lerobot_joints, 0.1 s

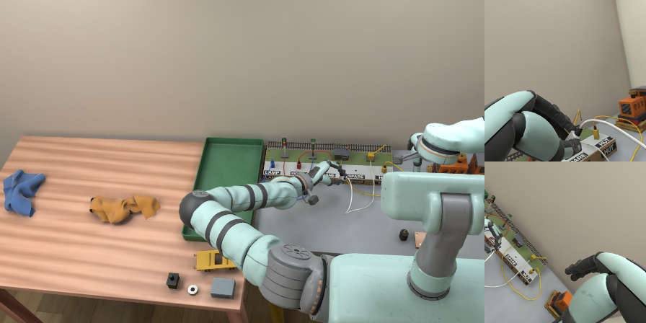R joints 124 52 -90 127 -128 93 -104, 403 -40 328, 0 0 -100, 100 0 0, 81, tips 13 -10 103, 18 89 104, 3 90 105. L joints 58 64 -83 101 78 21 22, 511 118 120, 15 -77 -63, -84 24 -48, 8, tips 12 -29 104, 17 -50 105, 3 -50 105. Torso joints 274. Camera -347 192 1236, 62 16 -77, 11 -99 -11
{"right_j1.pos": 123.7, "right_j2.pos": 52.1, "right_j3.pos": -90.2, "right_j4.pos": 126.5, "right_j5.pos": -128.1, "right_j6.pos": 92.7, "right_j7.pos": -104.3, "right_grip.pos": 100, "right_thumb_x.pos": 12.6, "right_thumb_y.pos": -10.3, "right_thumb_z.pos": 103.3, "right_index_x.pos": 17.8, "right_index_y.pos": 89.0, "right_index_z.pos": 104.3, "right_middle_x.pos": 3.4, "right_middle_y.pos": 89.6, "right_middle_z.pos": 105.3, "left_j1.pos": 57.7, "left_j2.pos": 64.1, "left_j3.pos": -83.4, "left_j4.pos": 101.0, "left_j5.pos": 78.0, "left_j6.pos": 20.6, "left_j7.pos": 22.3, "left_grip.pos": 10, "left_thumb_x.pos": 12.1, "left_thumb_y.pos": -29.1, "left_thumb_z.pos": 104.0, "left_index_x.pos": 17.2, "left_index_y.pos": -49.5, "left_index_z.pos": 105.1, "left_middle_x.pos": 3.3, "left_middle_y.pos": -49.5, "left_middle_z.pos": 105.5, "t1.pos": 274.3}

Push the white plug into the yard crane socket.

{"right_j1.pos": 123.6, "right_j2.pos": 52.0, "right_j3.pos": -90.3, "right_j4.pos": 126.5, "right_j5.pos": -128.1, "right_j6.pos": 92.7, "right_j7.pos": -104.3, "right_grip.pos": 100, "right_thumb_x.pos": 12.6, "right_thumb_y.pos": -10.3, "right_thumb_z.pos": 103.3, "right_index_x.pos": 17.8, "right_index_y.pos": 89.0, "right_index_z.pos": 104.3, "right_middle_x.pos": 3.4, "right_middle_y.pos": 89.6, "right_middle_z.pos": 105.3, "left_j1.pos": 53.9, "left_j2.pos": 64.0, "left_j3.pos": -80.5, "left_j4.pos": 99.5, "left_j5.pos": 83.7, "left_j6.pos": 24.3, "left_j7.pos": 20.1, "left_grip.pos": 0, "left_thumb_x.pos": 13.1, "left_thumb_y.pos": -41.7, "left_thumb_z.pos": 100.0, "left_index_x.pos": 17.2, "left_index_y.pos": -42.0, "left_index_z.pos": 102.2, "left_middle_x.pos": 3.3, "left_middle_y.pos": -45.4, "left_middle_z.pos": 103.4, "t1.pos": 274.5}
